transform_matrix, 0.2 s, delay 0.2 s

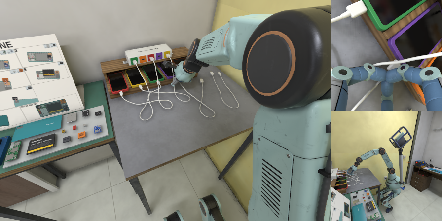R 635 -105 41, 59 2 -80, 40 -87 28, 0, tips 0 -8 133, 5 3 131, -7 5 132. Base. Head -22 47. Camera 95 180 466, 63 -26 -73, -38 -92 0
matrix: 0.697 0.402 0.594 0.635 0.489 -0.872 0.016 -0.105 0.525 0.279 -0.804 0.041; gripper: 0.000; thumb: 0.000 -0.008 0.133; index: 0.005 0.003 0.131; middle: -0.007 0.005 0.132
base: 0.000 0.000 0.000
head: -0.391 0.817

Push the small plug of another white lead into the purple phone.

matrix: 0.696 0.401 0.596 0.642 0.489 -0.872 0.016 -0.105 0.526 0.280 -0.803 0.041; thumb: 0.000 0.003 0.125; index: -0.006 -0.004 0.121; middle: 0.006 -0.003 0.121
